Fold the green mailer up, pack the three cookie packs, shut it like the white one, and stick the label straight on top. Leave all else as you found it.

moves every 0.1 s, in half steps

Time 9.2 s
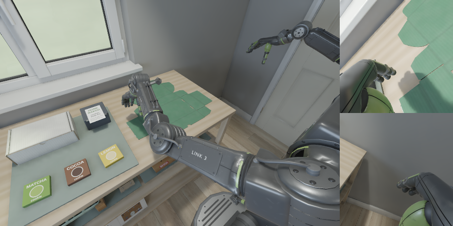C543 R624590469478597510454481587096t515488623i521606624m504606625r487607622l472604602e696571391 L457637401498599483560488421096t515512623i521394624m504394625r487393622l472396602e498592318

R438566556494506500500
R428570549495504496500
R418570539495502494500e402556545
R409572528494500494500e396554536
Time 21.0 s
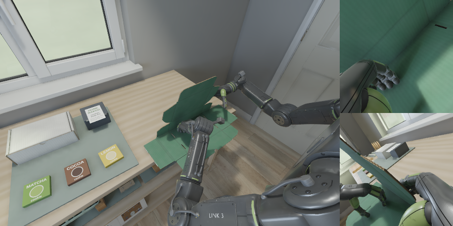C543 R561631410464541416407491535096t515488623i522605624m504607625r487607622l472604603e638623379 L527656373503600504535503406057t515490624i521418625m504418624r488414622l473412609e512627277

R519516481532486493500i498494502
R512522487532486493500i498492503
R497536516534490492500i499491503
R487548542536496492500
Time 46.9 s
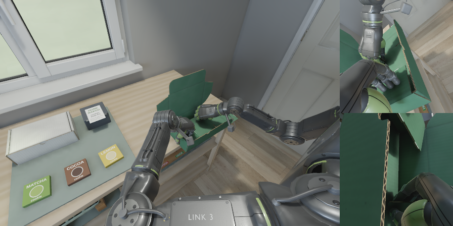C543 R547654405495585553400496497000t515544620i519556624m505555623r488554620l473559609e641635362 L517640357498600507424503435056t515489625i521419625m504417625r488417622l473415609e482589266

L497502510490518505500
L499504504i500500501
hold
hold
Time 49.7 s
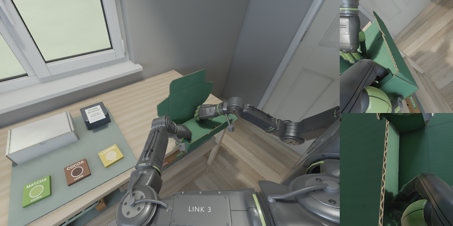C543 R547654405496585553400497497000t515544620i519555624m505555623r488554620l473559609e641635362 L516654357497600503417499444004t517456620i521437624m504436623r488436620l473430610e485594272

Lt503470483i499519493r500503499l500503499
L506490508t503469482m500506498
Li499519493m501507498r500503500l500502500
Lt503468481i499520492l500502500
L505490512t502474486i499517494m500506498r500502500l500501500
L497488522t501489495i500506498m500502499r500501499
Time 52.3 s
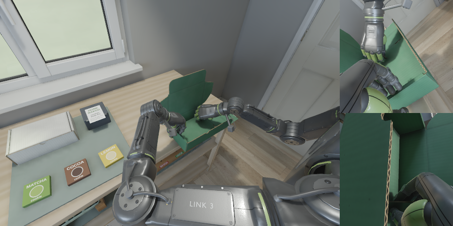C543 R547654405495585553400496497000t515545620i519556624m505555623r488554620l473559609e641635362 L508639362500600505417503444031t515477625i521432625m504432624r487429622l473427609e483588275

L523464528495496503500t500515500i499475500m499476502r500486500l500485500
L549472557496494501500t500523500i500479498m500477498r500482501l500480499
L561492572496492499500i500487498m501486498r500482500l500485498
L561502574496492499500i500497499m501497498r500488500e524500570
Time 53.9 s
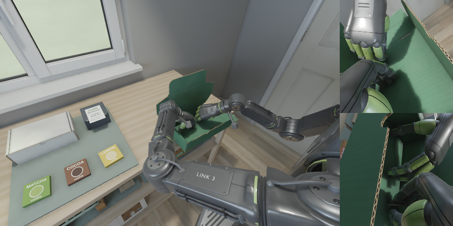C543 R548653403494587549401500488000t515542621i519558625m505556623r488554620l473559609e643633367 L524657382503600497422500437085t517506624i521405625m505407624r487405621l473406607e495597297

R557432499484482497500t500500499i500500499m500501500r500502500l500502500 Lt498493501m498497503
R571438474482494496500t500491501i500508500m500508501r500510500l500509500 Lt497493501
R575438461482502496500t500473503i501520502m500522502r499524500l499520501e541494504 Lt497493501
R576444459483504495500t500462504i501533502m500535502r500531501l497528500 Lt496492501
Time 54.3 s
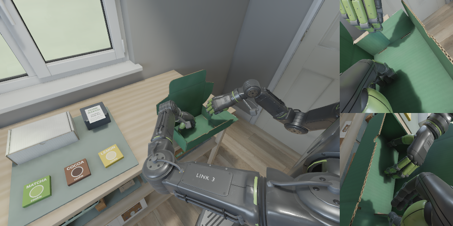C543 R562637398491592538402499478019t515532622i519566624m505566624r488567621l473570610e652629372 L523656382503600498422501437085t517504624i521405625m504404625r487405621l473406607e495597297

R584460461483506495500t500459502i501535501m499537501r500537501l498528496
R592478468485508495500t500471499i501525499m499527500r500527500l501519494 Lt496491501m499500502
R597492472484512497500t500483498i501512499m499515500r500516499l501514493 Lm499501502
R599500472484514497500i501507499m500506500r500506499l501507496e587496463 Lt496490501
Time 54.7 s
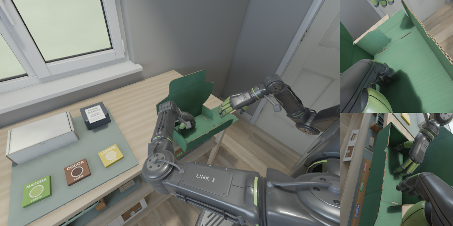C543 R579631391494596529402499482095t515492624i520601625m504603625r487603622l472596606e667627370 L523656382503600498423501437085t516504624i521405625m504404625r487405621l473406607e495597297

R594506473487514496500i501504499l499507497e586494454
R587512477489512496500e584490447 Lt495489501
R565530487492510498500 Lt495488501m499502502
R539552496496508499500
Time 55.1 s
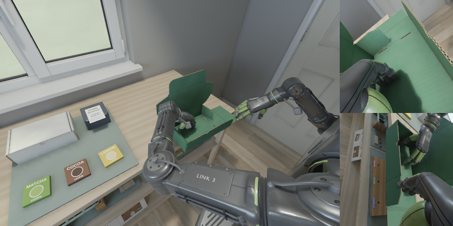C543 R601634385498598521400499492096t515488623i521606624m504606626r487606621l472604602e684626358 L524656381503600498423501437085t516504624i521405625m504404625r487405621l473406607e495598297

R521566500 Lt496488501
R511570504501504498500 Lt496488501
R503562511 Lm500502502
R494552519498502499500 Lt497489501m500503502
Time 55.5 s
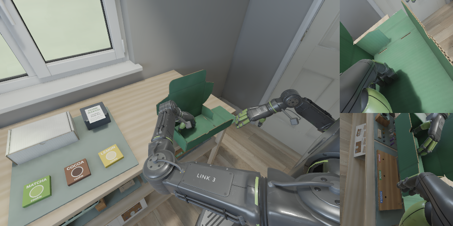C543 R604648385499598520400500495096t515488623i521606624m504606626r488606621l472604602e690626348 L524656382503600498423501437081t514501624i521405625m504404625r487405621l473406607e495597297

R480532538494500498500e472514514
R464512554492498499500 Lt498491501
R452502558492494499500
R448498553492492499500r500501500 Lt499493501
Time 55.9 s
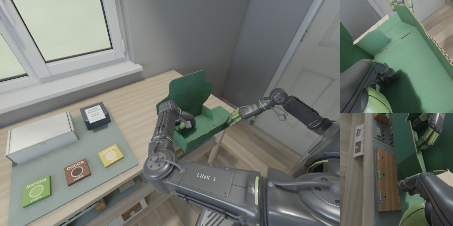C543 R599653393499599516400500494096t515488623i521606624m504606626r488606621l472604602e682629355 L524656382503600498423501437079t513499625i521405625m504404626r487405621l473406607e495597297

R442496543488486498500
R440496531486482498500 Lt499494500
R438496512482478496500 Lt500495500
R437496495480474496500
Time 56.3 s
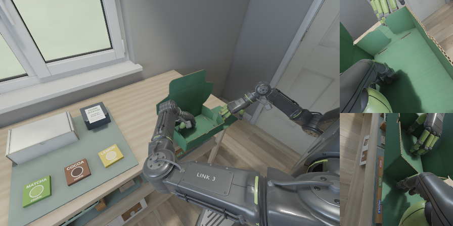C543 R586652401500600505402501481096t515488623i521606624m504605626r488607621l472604602e668628368 L524656382503600498422501437079t514499625i521405625m504405626r487405621l473406607e495597297

R440496477480472496500 Lt500495501
R444498464483474495500m500502499 Lt500496501m499502501
R447500454489480496500m500501499
R453498456494486498500e455508496
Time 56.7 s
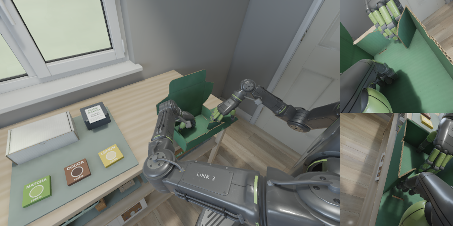C543 R574652393503600493407500463096t515488623i520604625m504607625r488607621l472604602e654627374 L524656382503600498422501437080t514500625i521405625m504406626r487405621l473406607e495597297

R495484484505496504500i501503499e499506491 Lt501496500
R542468520518508510500 Lt501497500
R569470532525516512500i501502499 Lm499502501
R572482525527518513500i501501500m500500501
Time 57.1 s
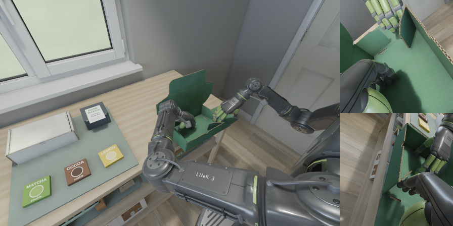C543 R579647395498600503406499466096t515488623i521606624m504607625r488607621l472604602e662627372 L524656382503600498422501437080t514499624i521405625m504405625r487405621l473406607e495597298

R568498509530518512500 Lt501498501
R567510494531516508500i500501500
R565526474531514508500e592504409 Lt501498501
R563540459531514508500 Lm499501501
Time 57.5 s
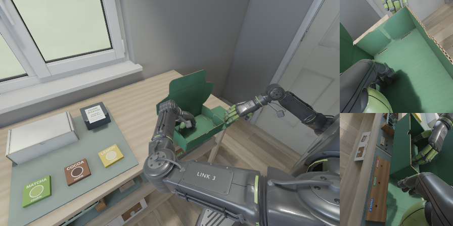C543 R594649395492596527403498477096t515488623i521606624m504607626r488607621l472604602e682627357 L524656382503600497422501437080t514500625i521405625m504406625r487405621l473406607e495597298

R562548448531514508500 Lt502499500
R561548448529512507500i500501500 Lm499500501
R541532465518508504500
R512512487506504500500 Lt502500500
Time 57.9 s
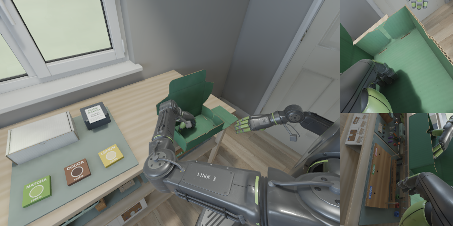C543 R607657385490588546401496485096t515488623i521606624m504607626r488607621l472604602e698624332 L524656382502600498422500437080t514500625i521405625m504405625r487405621l473406607e495597298

R497502501 Lt503500500
R495502503499500497500 Lt503501500
hold
R498500499 Lt503501500
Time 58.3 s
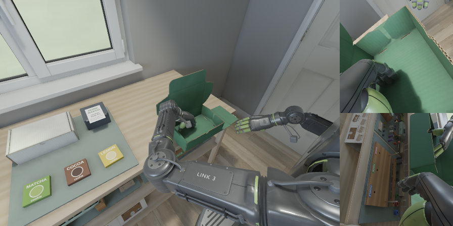C543 R607657386490588546401497486096t515488623i521606624m504607626r488607621l472604602e698624331 L524656382503600498422501437080t514500624i521405625m504406625r487405621l473406607e495597298

R497504501500500500500 Lm499500501
R492540504509502505500e494506467
R487578507517502512500e488510444 Lt504501500
R478584518521502513500e480514462 Lm499499502
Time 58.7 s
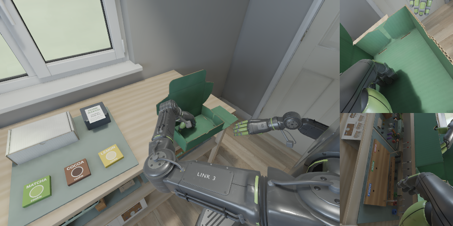C543 R606663386489586550401495487096t515488623i521606624m504607626r488607621l472604602e697625325 L524656382503600498422501437080t514500624i521405625m504406625r487405621l473406607e495597298

R470566535520502510500e474520496 Lt504502501
R465530550517500507500e470522522
R465494556511500504500
R476452543506500500500 Lm499498501
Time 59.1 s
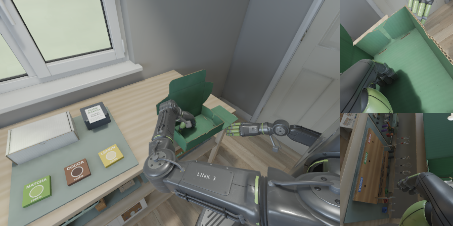C543 R600673396483577562402490486096t515488623i521606624m504607626r488607621l472604602e691629328 L524656382503600498422501437080t514500625i521405625m504406625r487405621l473406607e495597298

R486418523501500496500l500499501
R482412511499494496500 Lt504503499
R468422507496488499500 Lt502500500i500503500m500499500
R460438506491482503500r499501500l499501499e492494573 Lt501494501i500506501m500502500
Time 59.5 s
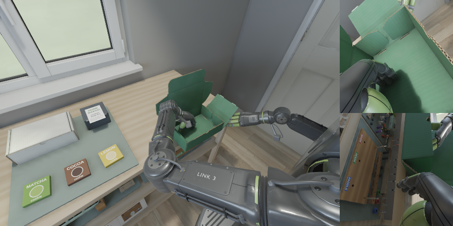C543 R596658399483577562402492483096t515488623i521606624m505606626r488607622l472603603e689629337 L524656382502600498422501437080t515500625i521405625m504406625r487405621l473406607e495597298

R458448508484476505500m499501499e492486584 Lt501490501i500507501m500503500
R462452509476476503500 L495532488t501493501i500503501m500502501
R465452512470478501500 Lt501495500i500499500m500502501
R467454513471480499500 Lt501496500
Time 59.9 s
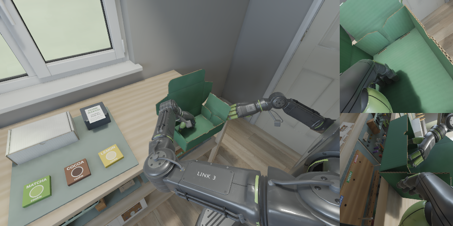C543 R587646401470585544407485467096t515488623i521606624m504606625r488607622l472601604e686626356 L524656382502600497422500437077t514499625i521409626m504405625r487405621l473406607e495597298

R469454513471482499500t500504501i500495501m500496499r500495500l500499500
R467460511468484496500t500510502i500491502m500498500r500494500 Lt501498501m500502501
R465466510469488492500t500526504i499484503m500492500r500491500l500497502 Li500498500m500501501
R462472507469490490500t501539502i499477501m500489500r500493500 Lt501499501
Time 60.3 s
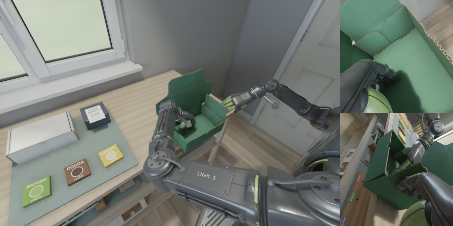C543 R581637402469593520411479461085t515499625i521596626m504600625r488601622l473597606e677622371 L524656382502600497422500437078t514500625i521409626m504405625r487405621l473406607e495597298

R461476504471492487500t502547497i499473500m500486500r500496500 Lt501499500
R456484501478492485500t502534493i500481498m500489500 Lt501496500i500501500m500501501
R453490498486492483500t499484498i501501499m500489500r500484500l500491503 Lt501490500i500504500m500503501
R454500494492490485500t498463501i501519499m500504500r500494500l500496502 Lt501488501i500505500
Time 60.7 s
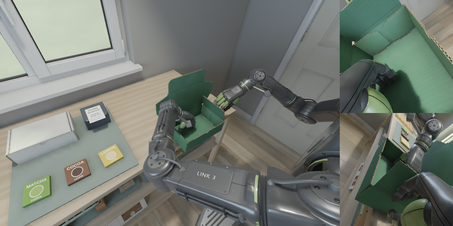C543 R572634402479598502411482458024t517538623i520572626m504582625r488593622l473595607e662619381 L524656382502600497422500437078t515500625i521408626m504405624r487405621l473406607e495597298

R458510493497490484500t498481502i501503500m500493501r500482500l500490503 Lt501492501i500503500m500502501
R463516492500492485500t500488499i500507499m499506500r500499500l500496501 Lt501495501i500501500
R463522490505492485500t500499499i500507500m499502500r500498500l500495501 Lt501497500i500499500m500502501
R467528492507494483500i499512500m499506500 Lt501498500i500498500m500501501
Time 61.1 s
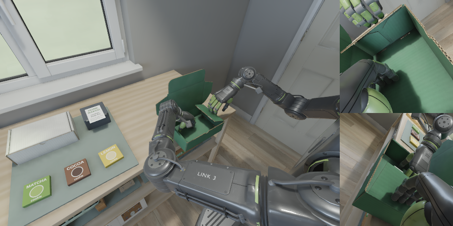C543 R566636400490599500413491452052t515511624i521575625m504581625r488583622l473587609e652617385 L524656382502600497422500437077t514499625i521409626m504405624r487405621l473406607e495597298

R471526491509494484500i499513501 Lt501499500
R483518493508496488500i499509500l500499500 Li500497500
Ri500501500
Ri501496500m501501500 Lt500500501
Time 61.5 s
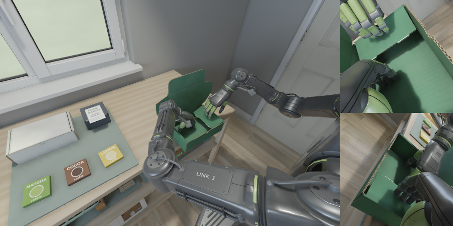C543 R562639399498600504414500449060t515510624i520588625m503583625r488584622l473586609e646616386 L523656382502600497422500437079t515499624i521407626m504405624r487405621l473406607e495597298

hold
Ri500497500m501501501 Lm500500501
Lt501500500
R497506497501500496500t500501500r500497500l500498500 Lt501495500i500502500m500501501
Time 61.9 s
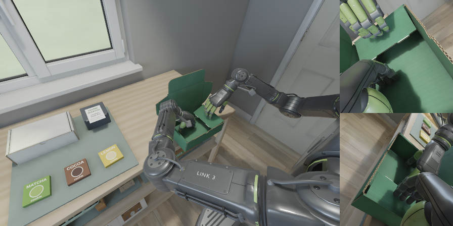C543 R562639399497600505414500449058t515510624i521583625m504583625r488584622l473585609e646616386 L524656382502600497422500437079t515500625i521406626m504406624r487405621l473406607e495597298

R488516492508498488500t501512499i500494500m500497500 Lt501490500i500505500m500503501
R481526488514496477500t502526496i500487499m500494499 Lt501488500i500506500
R482532490517498474500t503537490i500480497m500489498 Lt501491501i500503500m500503501
R489532494515498478500t499492501i500503500m500500501 Lt501494501i500500501m500502501
